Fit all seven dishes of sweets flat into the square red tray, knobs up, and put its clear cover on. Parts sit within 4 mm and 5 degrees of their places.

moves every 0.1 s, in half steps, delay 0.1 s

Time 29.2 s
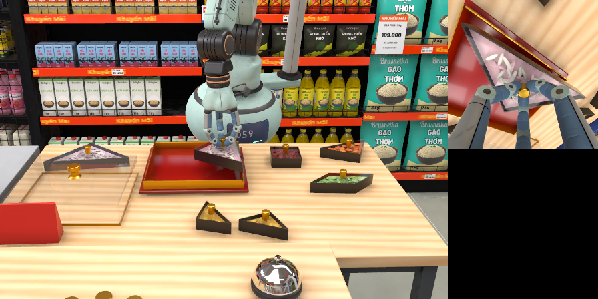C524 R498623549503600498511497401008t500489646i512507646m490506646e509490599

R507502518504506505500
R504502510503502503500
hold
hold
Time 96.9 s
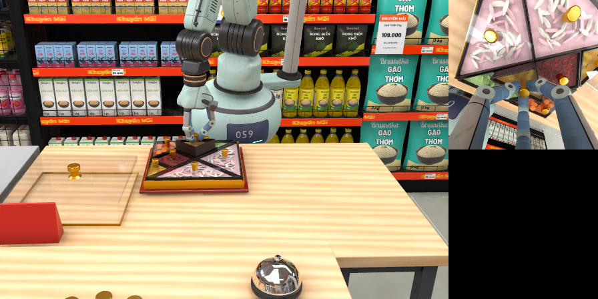C524 R479627561499600501400499490009t500488646i512507646m491506646e502491599

R500510500t500513493i484490489m516491489
R500510500i483490489m516490489
R500510500
R500512500
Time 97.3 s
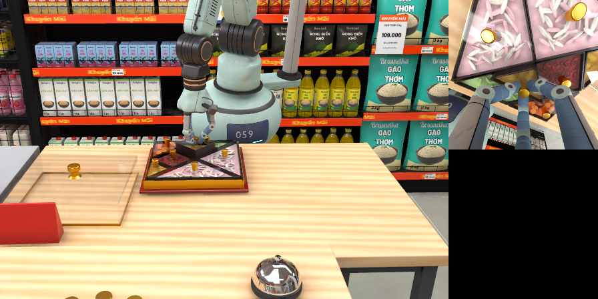C524 R479630561499600501400499490008t500488646i512506646m491505646e501492597

R500512500
R500510500
R500510500
R500510500
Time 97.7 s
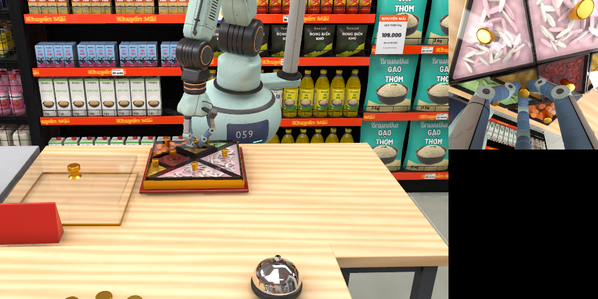C524 R479632561499600501400499490008t500488646i512506646m491505646e500493595

R500510500
R500512500
hold
R500500500
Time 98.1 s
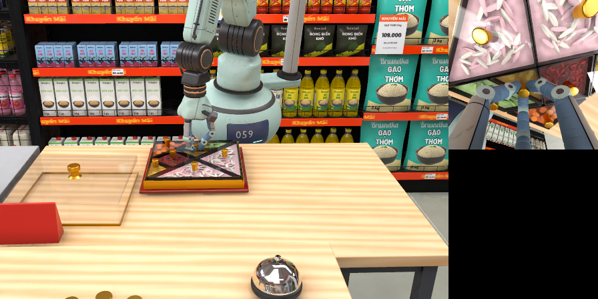C524 R479634561499600501400499490008t500488645i512507646m491505646e499494593

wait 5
R500498500t500510495i486491492m513492492
R500496500t500504498i495497497m505497497
R500496500t500499500i501500500m499500500
R500496500t500497500i502501500m498501500
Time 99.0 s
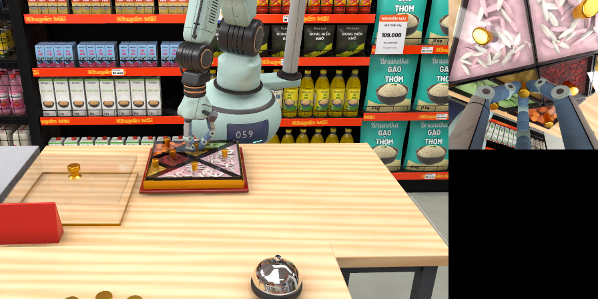C524 R479634561499600501400499490010t500488646i513507646m490506646e500494594

Rt500495500i504502500m496502500
R500496500t500484500i514508500m484509500
R500490500t500480500i518511500m481511500
R500482500t500486500i512508500m485509500
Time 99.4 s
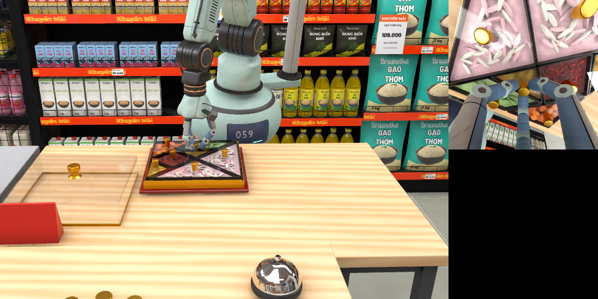C524 R479632561499600501400499490038t500472646i524514646m477513646e500493595

R500470500i505503500m493504500
R499454498
R491442492
R476440481
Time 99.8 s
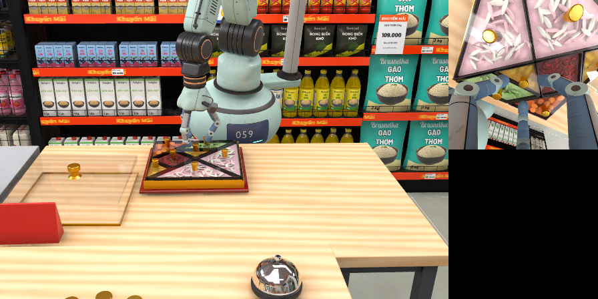C524 R478623560499600501400499490051t500466646i529517646m471517646e503489602

R450450464
R427466446
R408482434
R398492427499500498500
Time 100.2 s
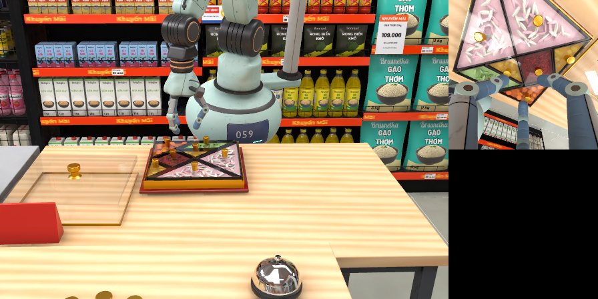C524 R466615551499600501400499491051t500466646i529517646m471517646e498491600

R395498424
R394500423
R394502423
R394502423
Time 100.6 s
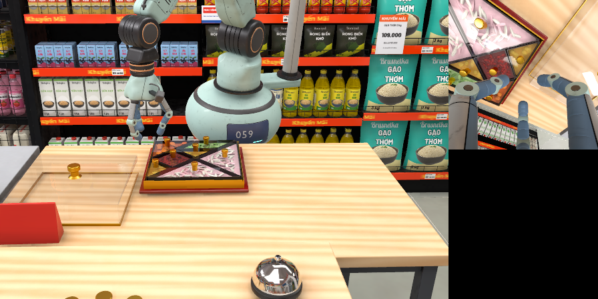C524 R444614535500600501400500490051t500466646i529517646m471517646e484501588

R392502421
R395504424
R407510432497500500500
R421514442
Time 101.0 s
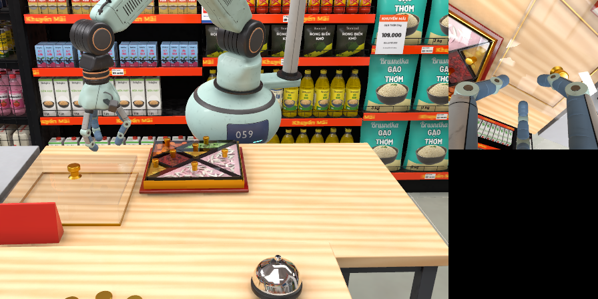C524 R421614519500600501400501491051t500466646i529517646m471517646e469519578

R444516456
R465520472
R484518487
R495516497
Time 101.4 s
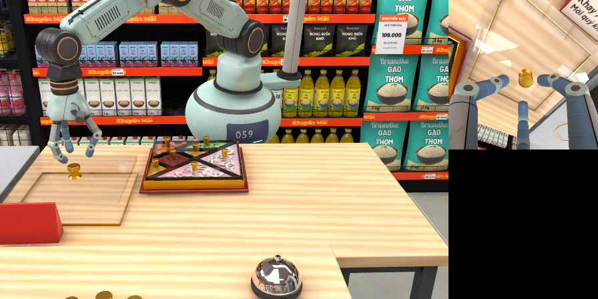C524 R410618511501600501400501491051t500466646i529517646m471517646e463531573

R500508500
hold
hold
hold
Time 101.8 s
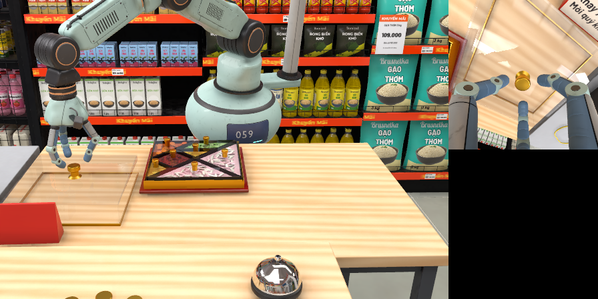C524 R410619511500600500400500491051t500466646i529517646m471517646e463531573

R500514503t500504500i497498500m504498500
R498528504
R500536503i497498500m504498500
R500536503t500504500i497498500m504498500
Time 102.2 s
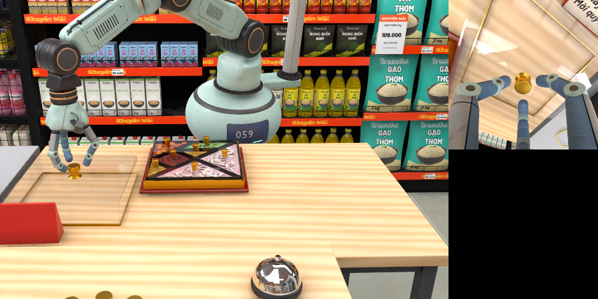C524 R409624511500600500400500491044t500470646i527515646m474515646e462532573

R501526502i497498500m504498500
R500514500t500504500i497498500m504498500
R500508500t500504500i497498500m504498500
Ri497498500m504498500
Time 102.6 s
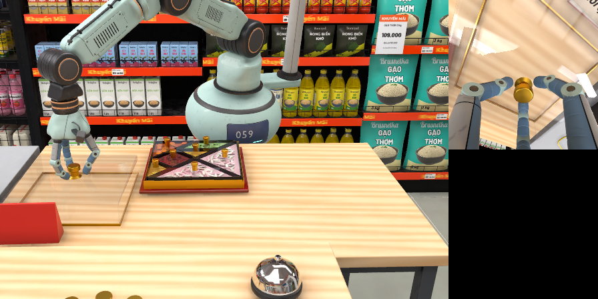C524 R410629511500600500400500491034t500475646i523513646m479512646e462534572

R500500500t500504500i497498500m504498500
Ri497498500m504498500
Rt500504500i497499500m504497500
Rt500503500i497499500m504497500
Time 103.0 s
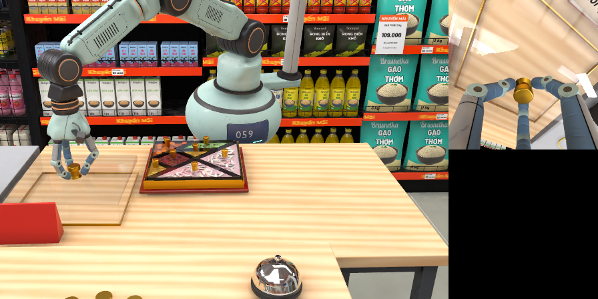C524 R409628511500600500400500491026t500479646i520511646m483510646e462534572

Rt500504500i501501500m504497500
Rt500504501m504498500
Rt500499500i499500500m502499499
Rt500506497i490494497m510495495
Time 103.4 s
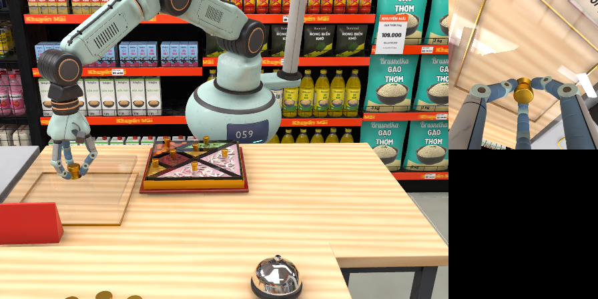C524 R410628511500600500400500491023t500481647i520511646m485509647e462534572

R500498500t500511494i484491493m515491491
R500488500t500512494i485491492m515491490
R500472500t500513493i485492491m517490489
R500448500t500514493i483490490m519488488
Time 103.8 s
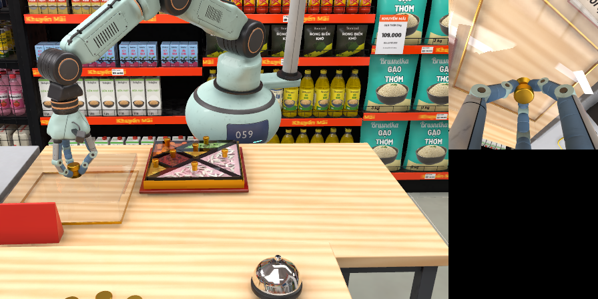C524 R410625511500600500400500491015t500484644i515508645m488507645e462533573

R500428500t500515492i480489488m521487485
R500412500t500517491i478487486m523485483
R501410502t500518490i477487484m524485481
R511428506
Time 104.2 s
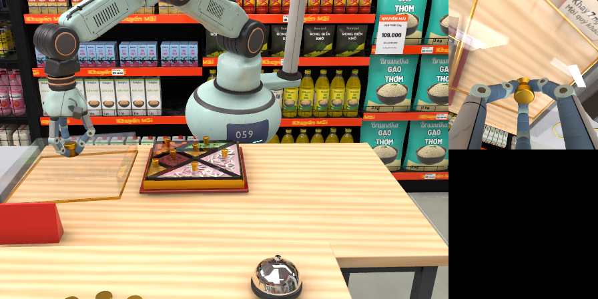C524 R410609511500600500400500491014t500485644i514508644m488507645e464526576

R525452513500498500500
R552468527498498501500
R574478539500500503500
R593484552500500503500
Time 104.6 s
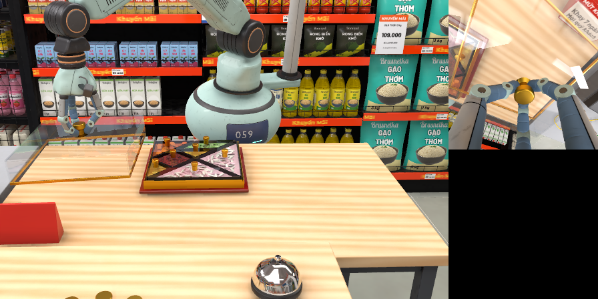C524 R419602517499600499401499490014t500485644i514508644m488507645e473513581

R603490559
R609494562501498502500
R609496562501498502500
R608496560501498502500
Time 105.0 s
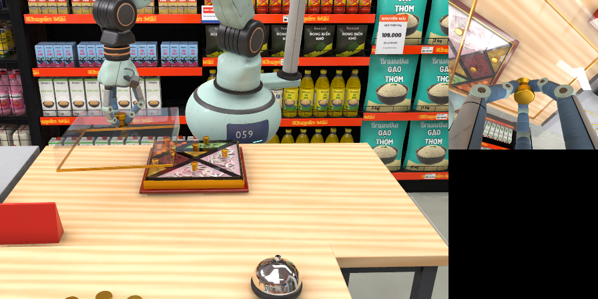C524 R445601531497600499401496489014t500485644i514508644m488507645e489497592

R609496562501500502500
R608496560500500503500
R605498560
R595506555501498502500
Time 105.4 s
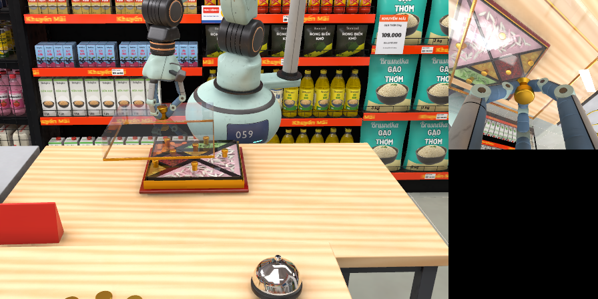C524 R468602544494600498401494488014t500485644i514508644m488507645e503488605

R582516546
R559536531
R534552518
R515558508
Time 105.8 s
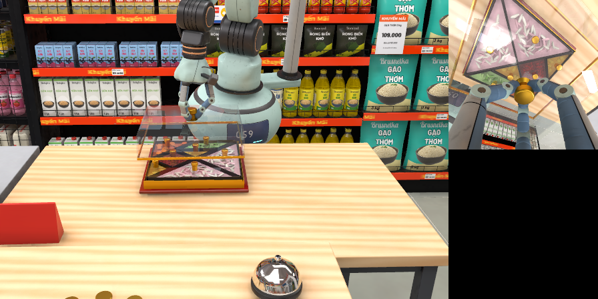C524 R479611550494600499401494488014t500485644i514508644m488507645e507486608

R504554505500500500500
R501532502
R500508500m523484482
hold
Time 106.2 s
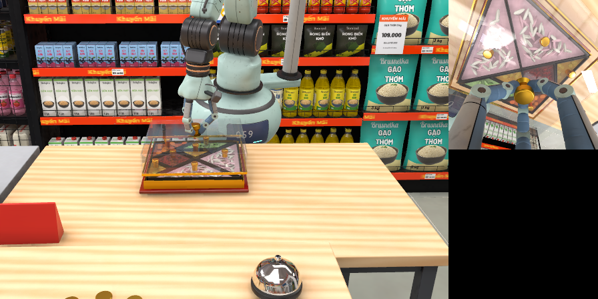C524 R479617551493600499401493488014t500485644i514508644m488506645e505488603

hold
hold
hold
R498498501501498502500
R497502503504498502500
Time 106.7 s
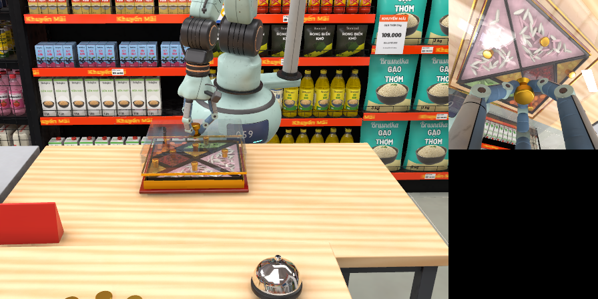C524 R479617551493600499401493487014t500485644i514508644m488506645e505488603

R498506501
R500508500
R500508500
R501508502
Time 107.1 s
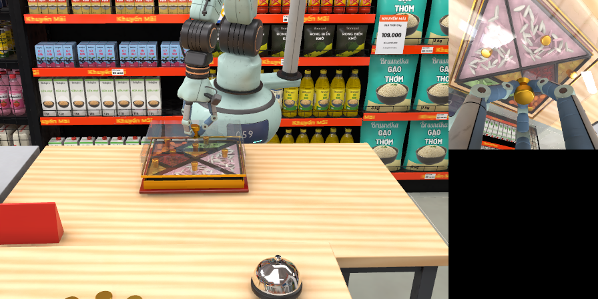C524 R479619551493600501401493487014t500485644i514508644m488506645e505489601

R501508502
R500508500
R500508500
R500508500
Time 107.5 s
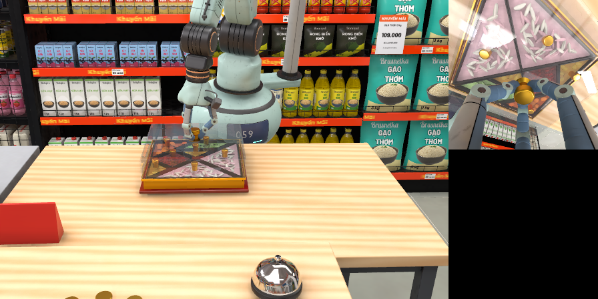C524 R479622551493600501401493487014t500485644i514508644m488506645e504490599

R500510500
R500508500
R501508502
R501508502
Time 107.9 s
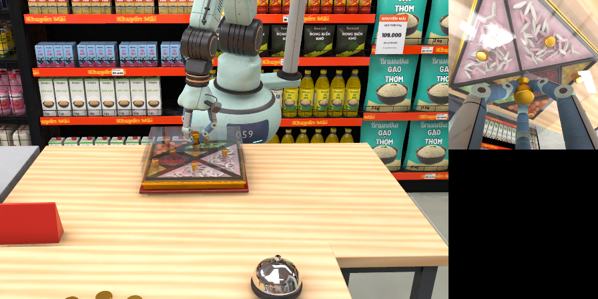C524 R479624551493600501401493487014t500485644i514508644m488506645e504491597

R500508500
R500508500
R500510500
R500508500
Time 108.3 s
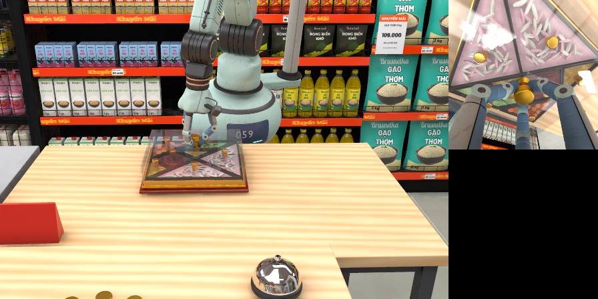C524 R479627551493600501401493487014t500485644i514508644m488506645e503493595

R500496500
hold
R500498500
hold
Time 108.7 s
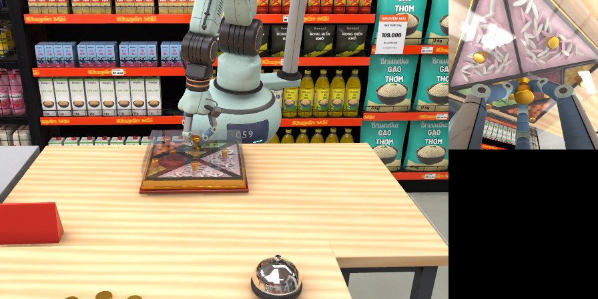C524 R479627551493600501401493487014t500485644i514508644m488506645e503493595

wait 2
R500496500t499515493i480489487m521487486
R500498500t500506497i491495495m509494495
R500498500t500499500i501500500m499500500
R500496500t500497500i502501500m498501500
R500496500t500496500i504502500m496502500
R500494500t500485501i513508501m484509500
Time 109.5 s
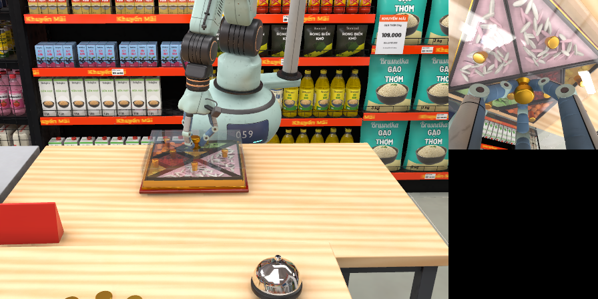C524 R479626551493600501401493487021t500481645i517510645m485508646e503492595

Rt500470501i527516500m471518499
Rt500470501i530517500m469519499
R500498500i518511500m481512500
R500496500i507504501m493504501
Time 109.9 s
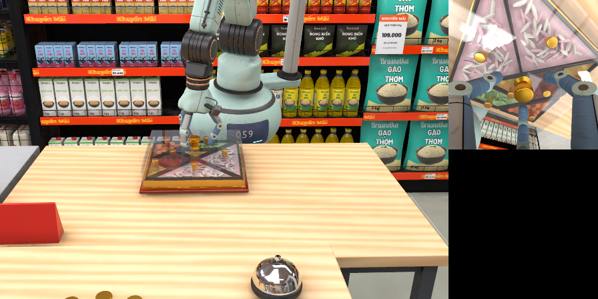C524 R479625551493600501401493487086t500450646i545526646m455526646e503492596

R500494500
R500488500
R500470500t500500501
R500448503
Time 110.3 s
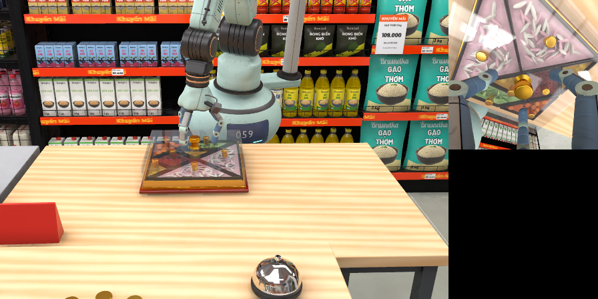C524 R479622551493600501401493487089t500448646i545526647m455526647e504490599

R505428512
R508412522500500497500
R510406533500500494500
R512410542499500493500
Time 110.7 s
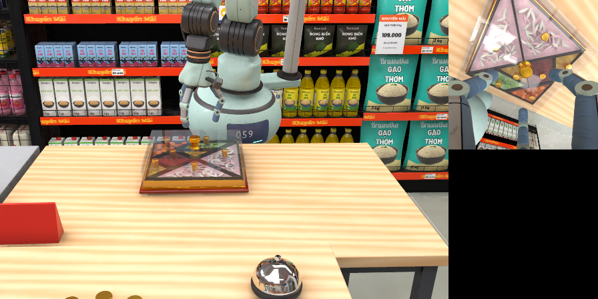C524 R480604555495600500401495487089t500448647i545526647m455526647e509484615

R514424544499500493500
R514440541502500493500
R511462531
R507478518500500497500
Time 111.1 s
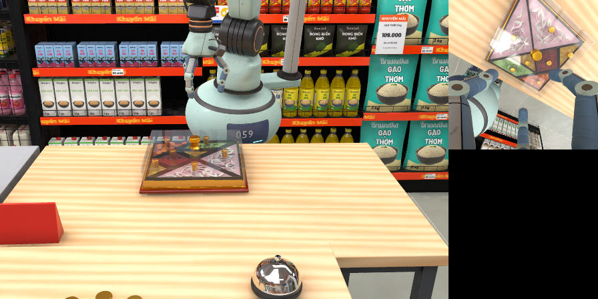C524 R483590564499600500401499486088t500448647i545526647m455526647e515480630

R502490509
R500498503502500499500
hold
hold
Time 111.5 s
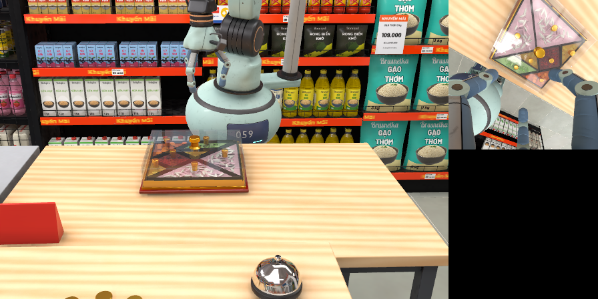C524 R484589565500600500401500486088t500448647i545526647m455526647e515480631

R500500500
hold
hold
hold
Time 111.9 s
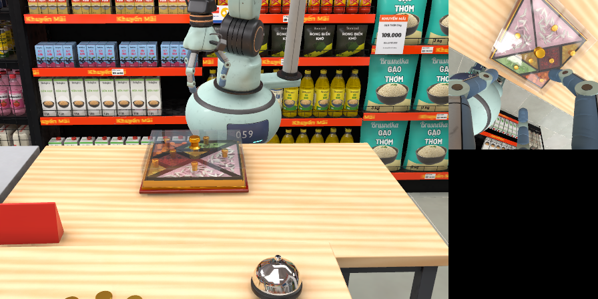C524 R484589565500600500401500486088t500448647i545526647m455526647e515480631

hold
hold
hold
hold
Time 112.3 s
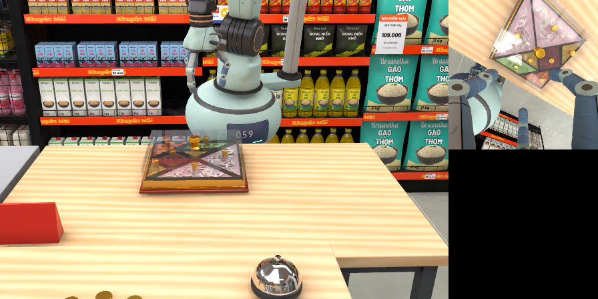C524 R484589565500600500401500486088t500448647i545526647m455526647e515480631

done
